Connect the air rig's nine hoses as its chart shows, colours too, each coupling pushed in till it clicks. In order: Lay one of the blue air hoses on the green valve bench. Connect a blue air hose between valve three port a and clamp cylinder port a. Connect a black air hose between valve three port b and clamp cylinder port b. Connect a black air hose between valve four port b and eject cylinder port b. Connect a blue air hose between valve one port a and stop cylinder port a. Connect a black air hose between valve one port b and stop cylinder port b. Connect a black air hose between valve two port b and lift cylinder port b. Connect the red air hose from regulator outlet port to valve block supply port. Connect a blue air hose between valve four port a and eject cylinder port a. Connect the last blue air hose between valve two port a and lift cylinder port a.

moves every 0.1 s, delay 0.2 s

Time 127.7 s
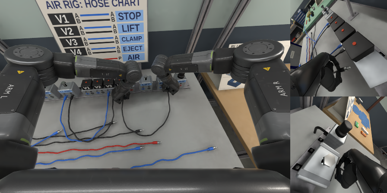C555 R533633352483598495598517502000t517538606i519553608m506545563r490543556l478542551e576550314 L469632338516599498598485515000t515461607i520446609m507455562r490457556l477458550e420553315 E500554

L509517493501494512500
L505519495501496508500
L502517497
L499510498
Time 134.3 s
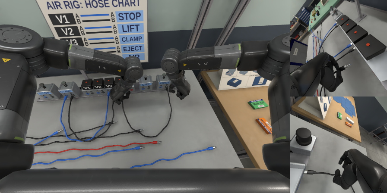C555 R542619336481598504592519466009t518530606i518564608m507543574r490540566l479539560e591542308 L469625334517599499597484519000t518462606i519446607m507455562r490457556l478458550e420542316 E500554

R515499483502519500500 L498519508
R509499489501513500500 L499511504
hold
R500499499500501500500
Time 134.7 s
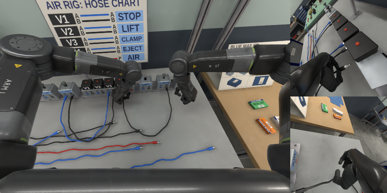C555 R547619330483598511581521445009t518530606i518564608m507543574r490540566l479539560e598543305 L468632338518598499597483518000t518462606i519446607m507455562r490457556l478458550e421547316 E500554

hold
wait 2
L499500503502499500500
L499501507503498501500
L499502508503498501500
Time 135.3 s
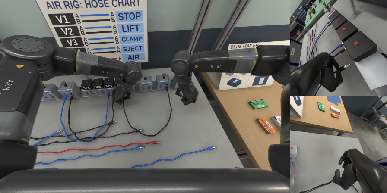C555 R548619330483598511581521445009t518530606i518564608m507543574r490540566l479539560e598543304 L469632338518598499597483518000t518462606i519446607m507455562r490457556l478458550e421547316 E500554

L499501508
L498500507
L498499508
L498499507
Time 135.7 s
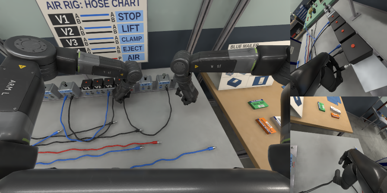C555 R548619330483598511581521445009t518530606i518564608m507543574r490540566l479539560e598543304 L468633342517599503596483520000t518462606i519446607m507455562r490457556l478458550e422548317 E500554

L499498507
hold
hold
hold
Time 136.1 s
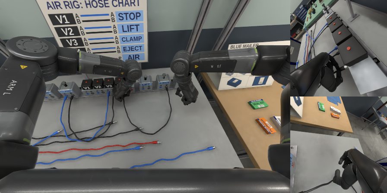C555 R548619331483598511581521445009t518530606i518564608m507543574r490540566l479539560e598543305 L468633344517599502597483520000t518462606i519446607m507455562r490457556l478458550e423548317 E500554

hold
hold
L498498505
L498498508
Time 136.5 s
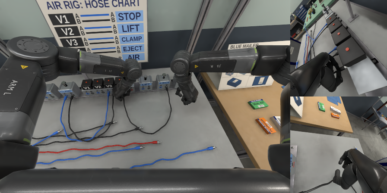C555 R548619331483598511581521445009t518530606i518564608m507543574r490540566l479539560e598543305 L468633345517599502597483520000t518462606i519446607m507455562r490457556l478458550e423548317 E500554

L498498511
L498498512
hold
R499500501 L498498511
